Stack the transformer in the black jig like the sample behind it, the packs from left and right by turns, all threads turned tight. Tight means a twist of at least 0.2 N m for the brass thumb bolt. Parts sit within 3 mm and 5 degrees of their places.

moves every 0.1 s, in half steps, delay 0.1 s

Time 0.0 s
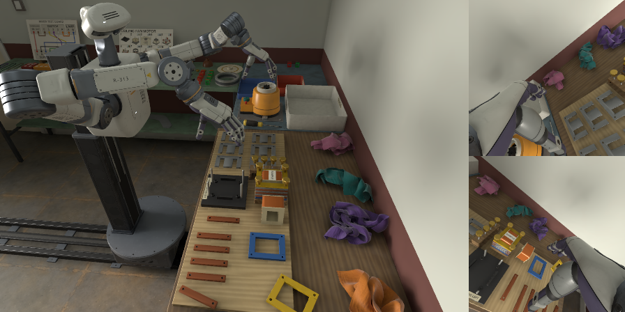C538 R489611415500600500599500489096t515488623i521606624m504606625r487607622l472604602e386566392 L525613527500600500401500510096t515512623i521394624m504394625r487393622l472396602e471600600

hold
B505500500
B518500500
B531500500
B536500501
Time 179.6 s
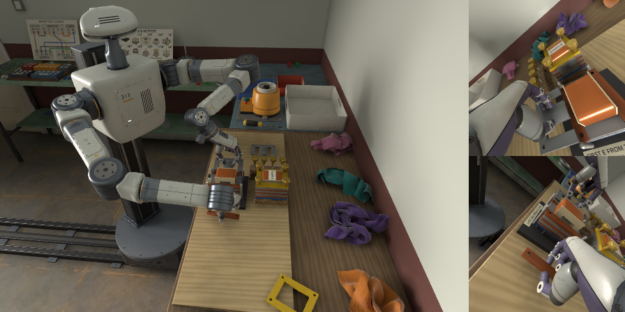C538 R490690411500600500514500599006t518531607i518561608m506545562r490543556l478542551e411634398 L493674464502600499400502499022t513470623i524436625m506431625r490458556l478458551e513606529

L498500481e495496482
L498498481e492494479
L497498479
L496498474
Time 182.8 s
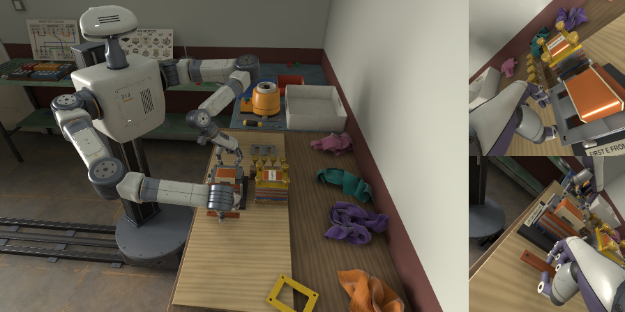C538 R490690411500600500514500599006t517532607i519561608m506545562r490543556l478542551e411634398 L493677466500600500400500499043t515482625i523424625m506424625r490460566l479461560e514607531

L500500496t500500499
hold
hold
R500476500 L503492517t501499500m500501500
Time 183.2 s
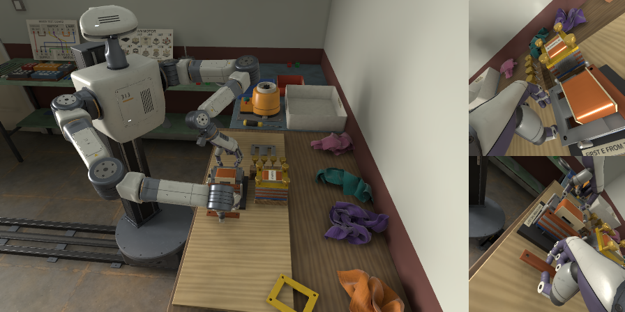C538 R490690411500600500514500599006t517532607i519561608m506545562r490543556l478542551e411634398 L493677465500600500400500499043t515482624i523424625m506424625r490460566l479461560e513607530

R500450500 L510486535i500501500
R500426504 L526488558t500500501
R500418515497500501500e497458488 L540496576e512492594
R503424546488500501500e502452492 L553502590m500499500e505494619
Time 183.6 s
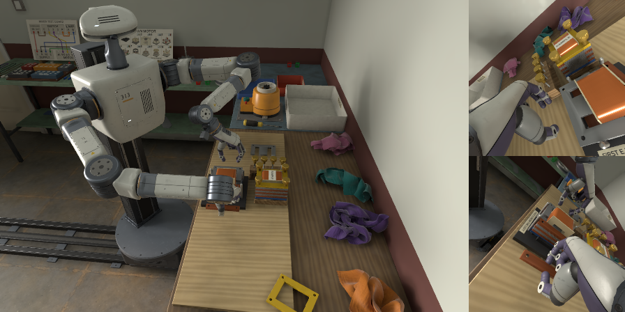C538 R490677412500600499514501599006t517532607i519561608m506545562r490543556l478542551e410628396 L498675476500600500400500499042t515482625i523425625m506425625r490460566l479461560e515606543

R506436578477498503500e509452500 L561502598500502500500e497498637
R508446603472498505500e523452513 L563502603e486506647
R509450614469498506500e539448526 L563502603e473510646
R511466621467498505500e550452540 L563504603e459516642
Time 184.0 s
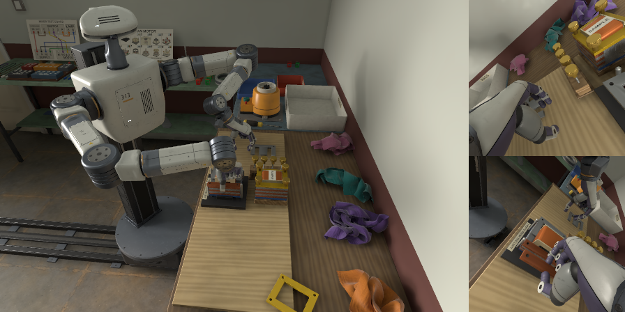C538 R491666430498598481512520597006t517532607i519561608m506545562r490543556l478542551e414618398 L510675497500600500400500500043t515482625i523425625m506424625r490460566l479461560e513606572

R511484621465498504500e556458552 L564502602500502500500
R509500621467498505500e564462567 L564502602
R509512614469498506500 L561502603
R507530591474498504500 L560504600
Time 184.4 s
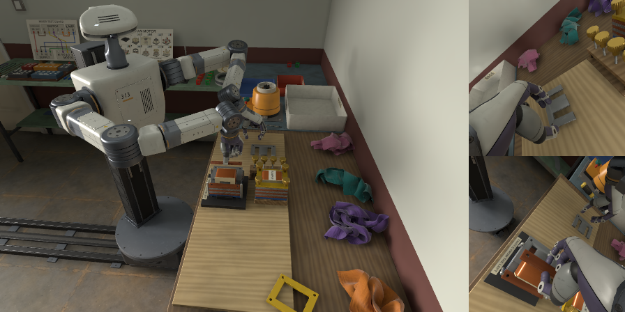C538 R493665454495590457510543590006t517532607i519561608m506545562r490543556l478542551e427610411 L523676518500600500400500501043t515482625i523425625m506424625r490460566l479461560e499612601

R505540557484498501500 L560500595500502500500
R501546522493498501500 L549502580
R500538500 L536502560
R499522493 L521500531
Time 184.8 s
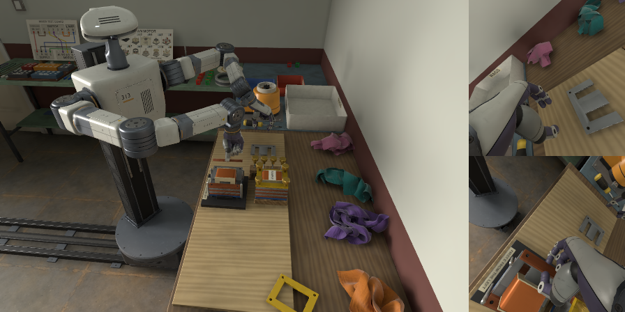C538 R493673461495586450508550586006t517532607i519561608m506545562r490543556l478542551e431613417 L533676535500600500400500502043t515482625i523425625m506424625r490460566l479461560e485618615

Rt504519490e498514495
L500500500
hold
hold
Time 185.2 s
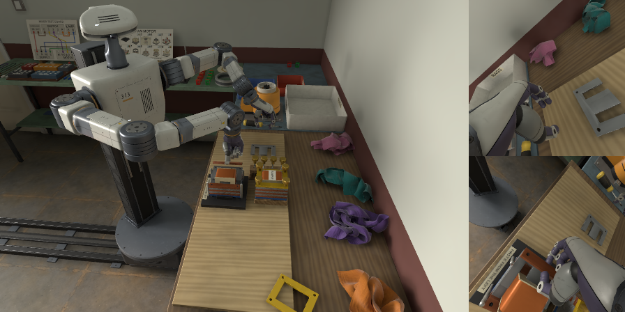C538 R493674460495587450508550586006t519532607i519561608m506545562r490543556l478542551e431615417 L534676536500600500400500502043t515482625i523425625m506424625r490460566l479461560e484617616

hold
R502508501497496503500
R503516499496492505500
R502516501496492505500
R501510498t502515493i502485491
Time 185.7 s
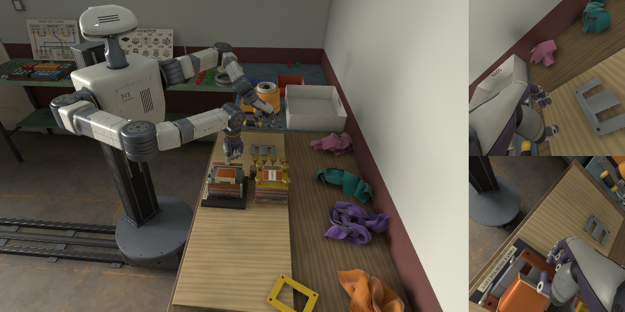C538 R493676460495586448504552585006t519532607i519561608m506545562r490543556l478542551e432616419 L534676536500600500400500502043t515482625i523425625m506424625r490460566l479461560e484617616

Rt501505498i501494498
R498502499t500499500i500501500
R500500500t500496501i499503500
Rt500494501i499506500
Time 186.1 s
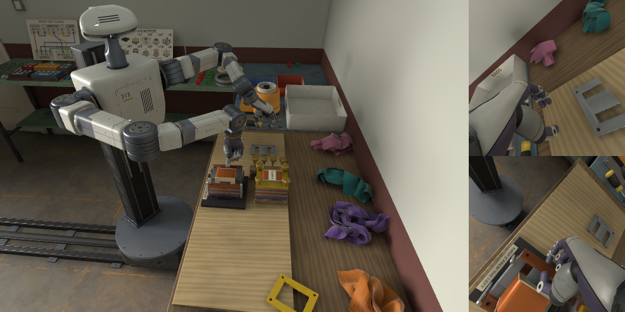C538 R493677460495585448503552585006t519531607i520561609m506545562r490543556l478542551e432616419 L534676536500600500400500502043t515482625i523425625m506424625r490460566l479461560e484617616

Rt499493500i498508499m500499505r500498504l500499502
Rt498496499m500498507r500499503l500498505
Rm500498508r500498507l500499504
Ri499500500m500500506r500500504
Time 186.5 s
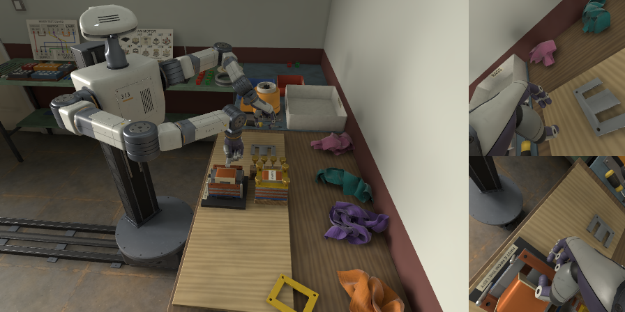C538 R493677460495585448503552585017t517524607i518569608m506543568r490542559l478540554e432616419 L534676536500600500400500502043t515482625i523425625m506424625r490460566l479461560e484617616

R499500502m500500505r500500504l501499503
R501500503m500501503r500500502e498508499
R500500504m500500502r500500502l501499503e501518503
Rr500500502e499518502 Le500502500
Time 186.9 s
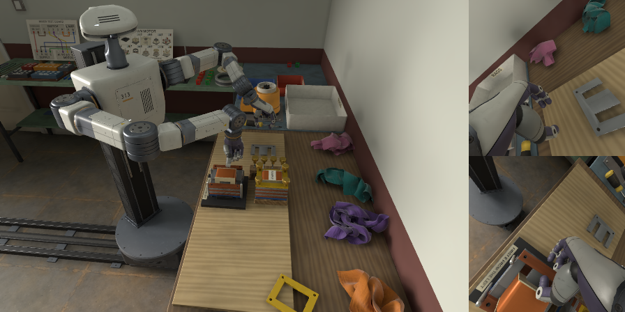C538 R493677460495585448503552585017t517524607i517569608m506543573r490541564l479539558e432618419 L534676536500600500400500501043t515482625i523425625m506424625r490460566l479461560e484618616

Rr500500502
Rr500499501l500500501
Rr500499501
hold
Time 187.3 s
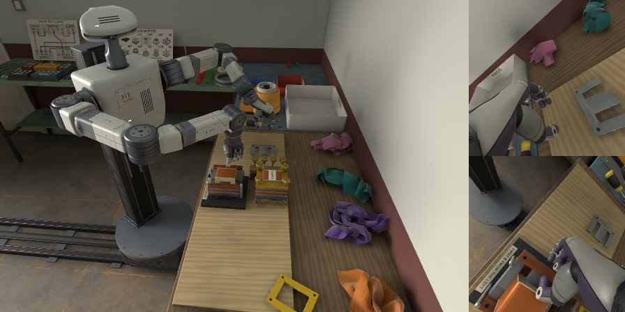C538 R493677461495585448503552585016t517524607i517569608m506543574r490541566l479539559e432619419 L534676536500600500400500502043t515482625i523425625m506424625r490460566l479461560e484618616

hold
R502498519503502497500
R503496537508506497500
R502498549511508494500
R503502547516506494500
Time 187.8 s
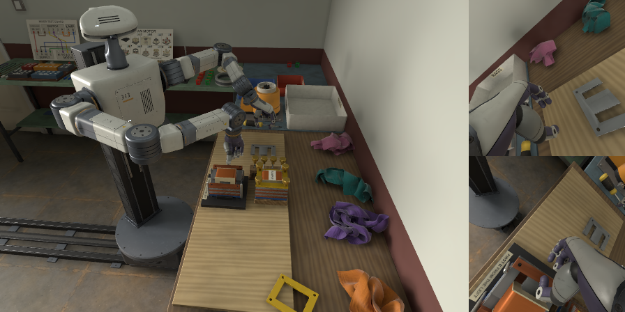C538 R494677466495587451506549587016t517524607i517569608m506543574r490540566l479539560e433619420 L534676536500600500400500502043t515482625i523425625m506424625r490460566l479461560e484618616

R503512541526504496500
R504522535535502496500
R503530523530500496500
R500530513519500498500
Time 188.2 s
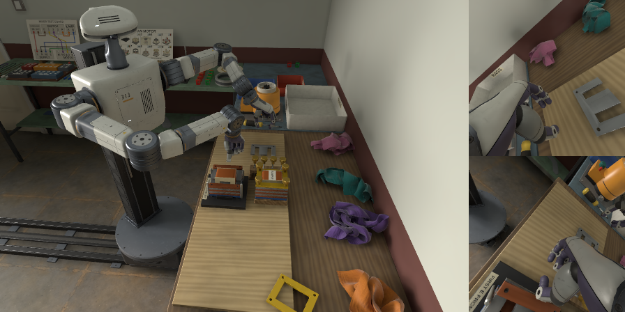C538 R494680475497595469510532594016t517524607i517569608m506543574r490540566l479539560e432625419 L534676536500600500400500502043t515482625i523425625m506424625r490460566l479461560e484618616

R500522500510500498500
R499514488
R498506479
R497502477
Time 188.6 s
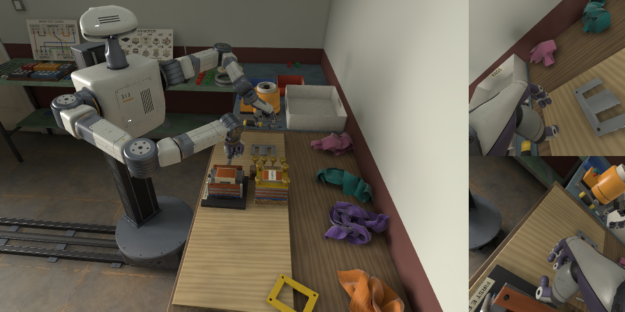C538 R494684474498597475510525596016t517525607i517569608m506543574r490540566l479539560e429631417 L534676536500600500400500502043t515482625i523425625m506424625r490460566l479461560e484618616

R496500474
R497500477
R498500481
R498500486
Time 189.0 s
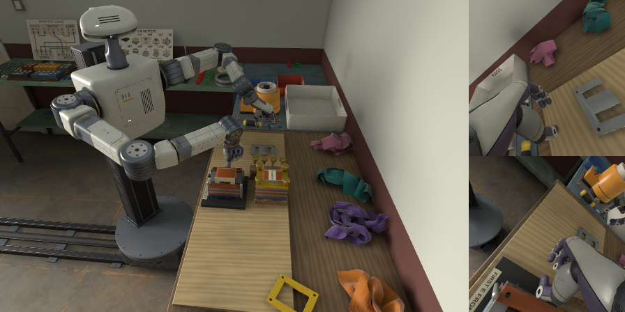C538 R494684470498597474510526596015t517526606i517569608m506543574r490540566l479539560e428631415 L534676536500600500400500502043t515482625i523425625m506424625r490460566l479461560e484618616

hold
hold
hold
R503492508500502500500t501498500 L498510475
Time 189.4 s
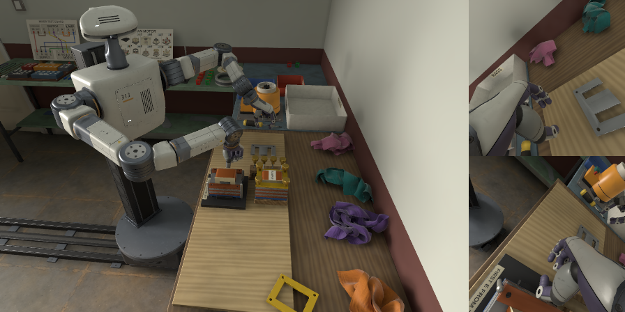C538 R494684469498597474510526596015t517526606i517569608m506543574r490540566l479539560e427631414 L534676536500600500400500502043t515482625i523425625m506424625r490460566l479461560e484618616

R505482513500504500500 L495520447501502498500
R505462498502510501500t500499500e503476497 L493530420502502496500
R505446474502516501500t500501500e491466481 L491536408500502496500
R509424451503524499500e485458471 L492534413500502496500
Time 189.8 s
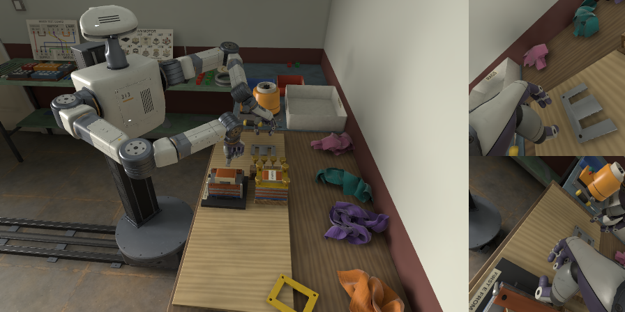C538 R494679469496597475515525596017t517524606i517569608m506543574r490540566l479539560e428629414 L533681525502600500400502503043t515482625i523425625m506424625r490460566l479461560e493615608

R510416439505530498500e477456463 L492526430
R513436418505542498500e465470456 L495512463
R515466399505552498500e456488451
R518488387506560496500e452498452 L500500500
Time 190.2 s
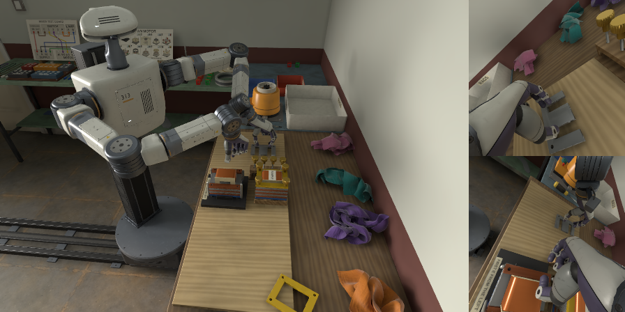C538 R497665455491598480539522590016t517525606i517569608m506543574r490540566l479539560e423621407 L532685513503600500400503503043t515482625i523425625m506424625r490460566l479461560e504613593

R517498380507562494500e447500452
R518504379507562494500e449500457
R518508379504562495500
R518518383502562495500
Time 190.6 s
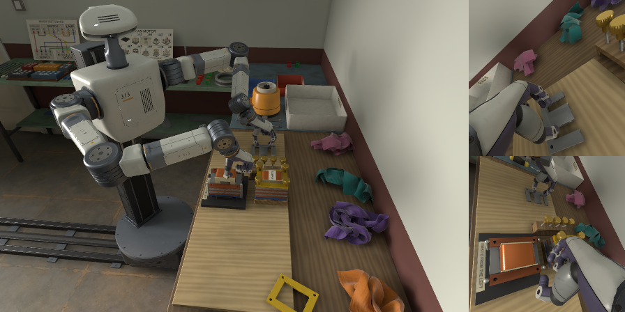C538 R500664431488599490574516565016t517525606i517569608m506543574r490540566l479539560e413621397 L532686513503600500400503503043t515482625i523425625m506424625r490460566l479461560e504612593

R517526385500560491500
R516534384500560491500
R516534384500560491500
R516534388500560491500
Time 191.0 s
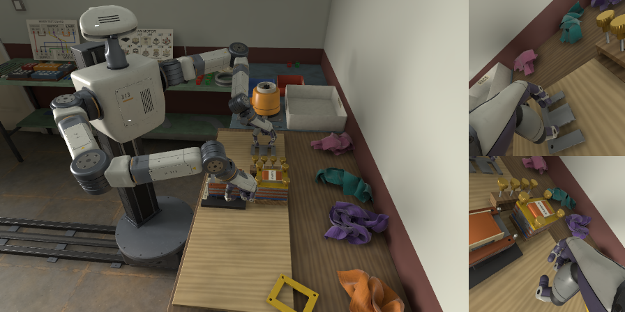C538 R505670404490599497597510522016t517525606i517569608m506543574r490540566l479539560e405623391 L532685513503600500400503503043t515482625i523425625m506424625r490460566l479461560e504612593

R517534387499560493500e491504496
R517534387499560493500e504504502
R517534385498560490500e508508506
R518534389498558490500e518510513
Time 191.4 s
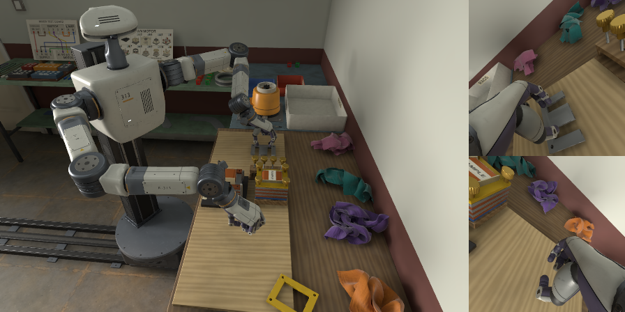C538 R508676383494600500599506485016t517525606i517569608m506543574r490540566l479539560e404624391 L532685513503600500400503503043t515482625i523425625m506424625r490460566l479461560e504613593

R515532395499556493500
R514528412498548495500 L500500500
R510522434498536495500
R508512464499520497500
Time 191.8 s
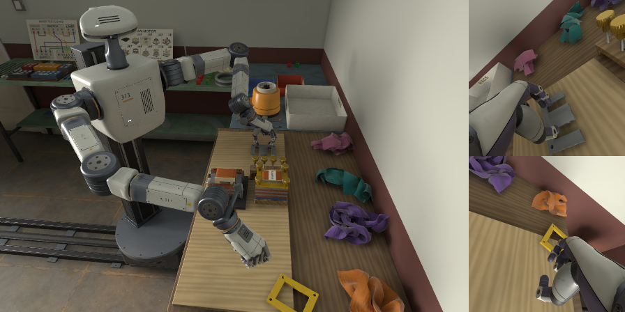C538 R511683363499600501587501450016t517525606i517569608m506543574r490540566l479539560e410627395 L532685513503600500400503503043t515482625i523425625m506424625r490460566l479461560e504612593

hold
hold
R499500502498500499500
hold
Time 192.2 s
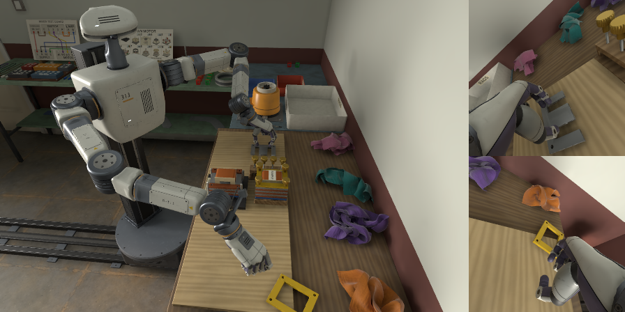C538 R512684360500600500584500445016t517525606i517569608m506543574r490540566l479539560e412627397 L532685513503600500400503503043t515482625i523425625m506424625r490460566l479461560e504612593

hold
L500512500
L500526500
L500530500
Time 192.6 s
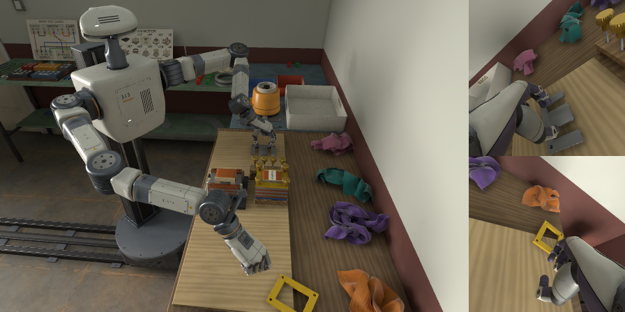C538 R511684360500600500583500445016t517525606i517569608m506543574r490540566l479539560e412627397 L532687513503600500400503503043t515482625i523425625m506424625r490460566l479461560e504613593

L499526502501502498500
L500518500
L500512500500500500500
L500506500
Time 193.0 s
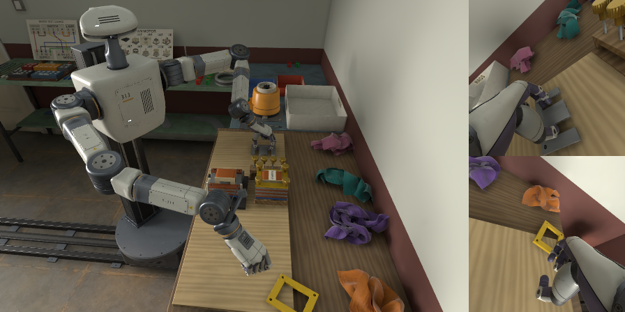C538 R511684360500600500584500445016t517525606i517569608m506543574r490540566l479539560e412627397 L532692513504600500400504504043t515482625i523425625m506424625r490460566l479461560e505614592

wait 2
Lt500500499
Lt500494500i500505500m500505500
hold
Lt500495500i500505500m500505500
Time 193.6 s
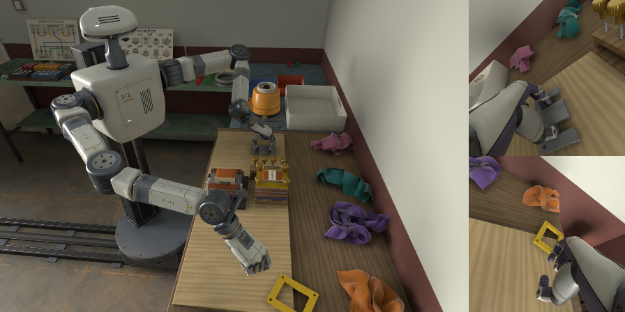C538 R511684360500600500584500445016t517525606i517569608m506543574r490540566l479539560e412627397 L532692513503600500400503504037t515479625i523428625m506427626r490460566l479461560e505614592

Lt500494500i500505500m500500499
Lt501486497i500506499m500506498r500500499l500500499
L500504500t503472492i499512497m499513496r500500497l500500497
Lt504462485i498517494m499518494
Lt504464486m499516494r500500497
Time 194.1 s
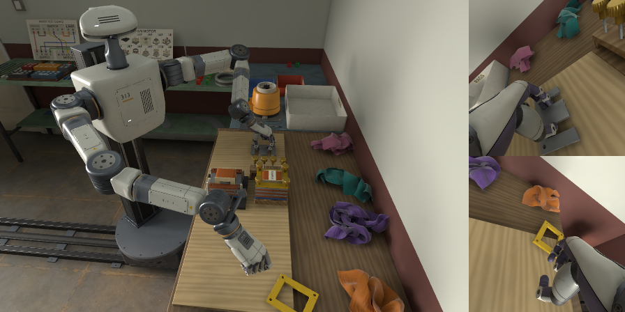C538 R511683360500600500584500445016t517525606i517569608m506543574r490540566l479539560e412627397 L532692513504600500400504504030t515476624i524431625m506430625r490460564l479461557e505614592

L502508501t504467488i498516495r500500497l501499498
L502510501t504474490r500500497l501499498
Lt504473489m500516494r500500497l501499498
L499508502t504472488i498514496r500500497l500500498
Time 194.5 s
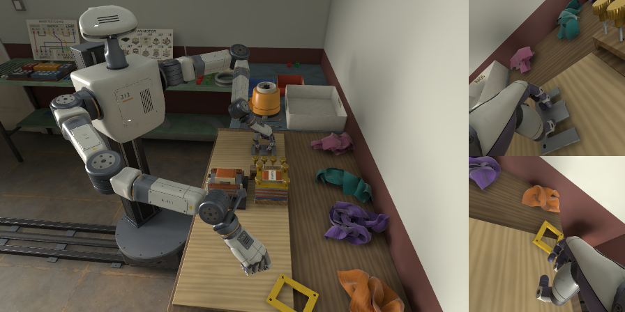C538 R511683360500600500584500445016t517525606i517569608m506543574r490540566l479539560e412627397 L532691513504600500400504504023t514470623i523434624m506430625r490460561l479460555e505614592

Lt504471488m500517494l500500498
Lt504470487m499517493r500499497l500500498
hold
Lt505470487i498514495l500499498
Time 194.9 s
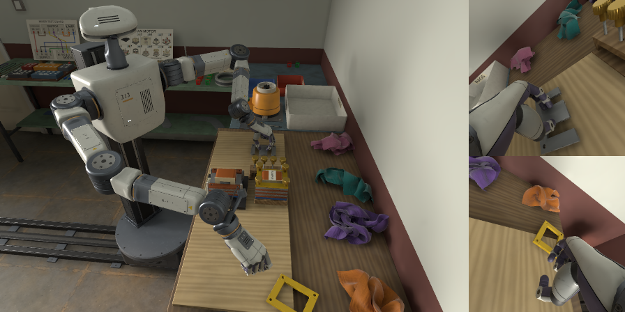C538 R511684360500600500584500445016t517525606i517569608m506543574r490540566l479539560e412627397 L532691513504600500400504504022t514470623i523435624m507431625r491460558l479459553e505614592

L499502502
L499496502r499499499
L500488500
L500476500
L501466498r500498499
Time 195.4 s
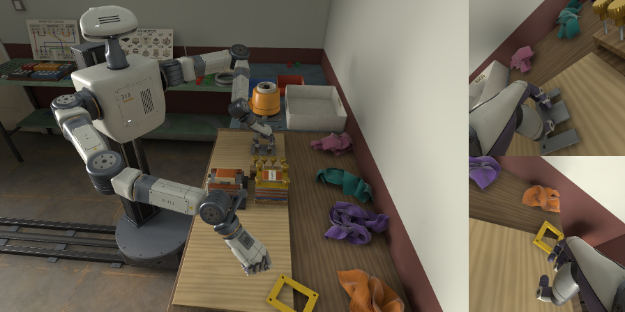C538 R512684360500600500584500445016t517525606i517569608m506543574r490540566l479539560e412627397 L532691513503600500400503504022t513470623i523435624m506431625r490459557l478459551e505614592

L500466500
L500474500
hold
hold
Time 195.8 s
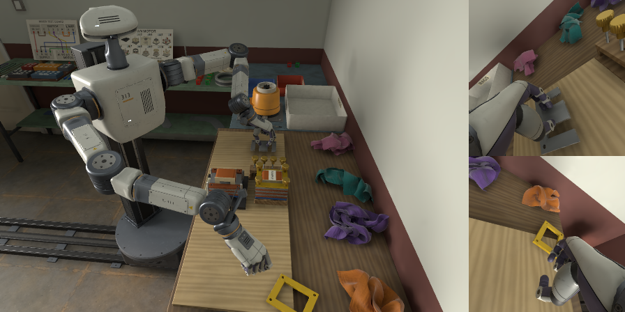C538 R512684360500600500584500445016t517525606i517569608m506543574r490540566l479539560e412627397 L532685513503600500400503504022t513470623i523435624m506431625r490457556l478459551e504613594

hold
R489498504500488500500 L493484486500514500500
R479498508500474500500 L487472470500526500500
R470498508500464500500 L481462460500534500500
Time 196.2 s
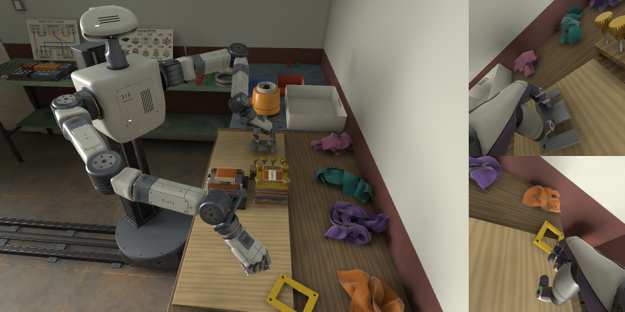C538 R511684360500600500585500447016t517525606i517569608m506543574r490540566l479539560e411627396 L532684512503600500400503507022t513470623i523435624m506431625r490457556l478459551e504613594

R467498509500462500500 L480460458500538500500
R467496509500462500500 L480460458500540500500
R469496510500462500500 L482460459500540500500e500484500
R469498510502460501500 L480460458500540500500e502482496
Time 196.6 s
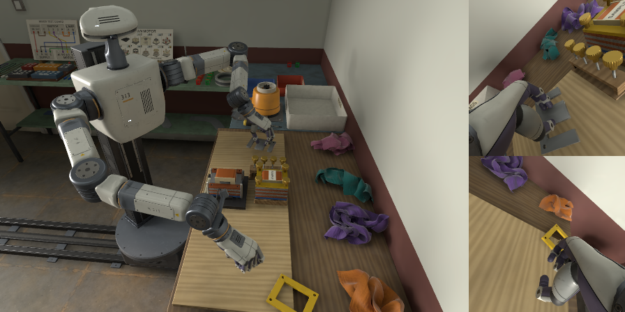C538 R505683362500600500596500471016t517525606i517569608m506543574r490540566l479539560e402629391 L528677504503600500405503532022t513470623i523435624m506431625r490457556l478459551e503611594

R469498510503460499500 L480460458498540499500e502484492
R467498509501462498500 L480460458500538500500
R466498511500462500500 L482460459500538500500
R468498512500460500500 L480462458500540500500
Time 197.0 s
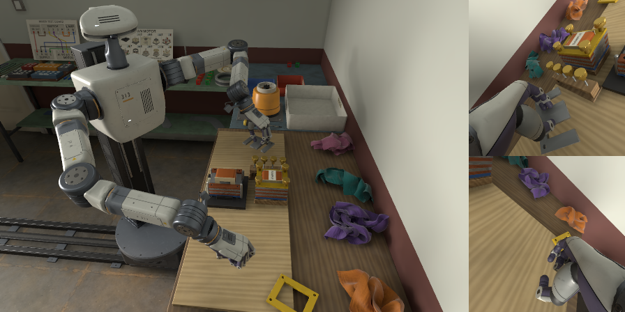C538 R497683364501600500600499502016t517525606i517569608m506543574r490540566l479539560e395632387 L524668494503600499420503561022t513470623i523435624m506431625r490457556l478459551e504607592

R469496510500460500500 L480464458499540502500
R469498510500462500500 L480468458499538502500
R469498510502462501500 L480472458498538499500
R467498509502462501500e497496497 L482478459500540500500
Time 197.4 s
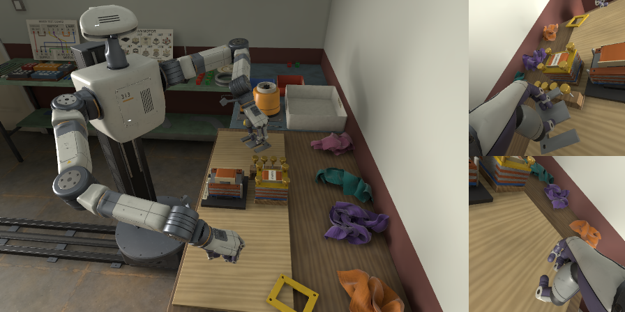C538 R491682367500600500595500530016t517525606i517569608m506543574r490540566l479539560e393633387 L519661485502600498441503580022t513470623i523435624m506431625r490457556l478459551e506605588

R469498510500460500500 L481482460500540500500e509482476
R469496510499460502500 L482482459500538500500
R468496512500462500500 L480484458500538500500
R468496512500462500500 L480488458500538500500
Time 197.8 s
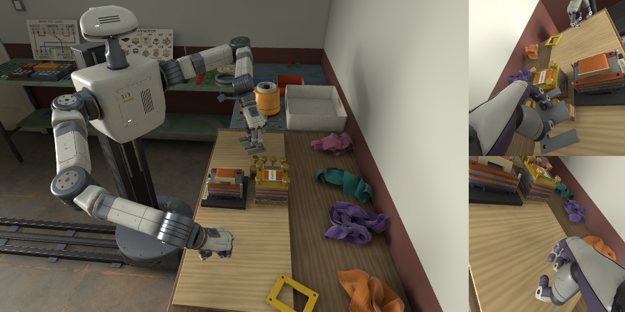C538 R485682368500600500585500553016t517525606i517569608m506543574r490540566l479539560e393633386 L516658477501600498462503593022t513470623i523435624m506431625r490457556l478459551e508602584

R467500509500462500500 L479492460500540500500
R469498510500460500500 L480492458500540500500
R467498509502462501500 L482494459500540500500
R468498512499462502500 L482496459500540500500
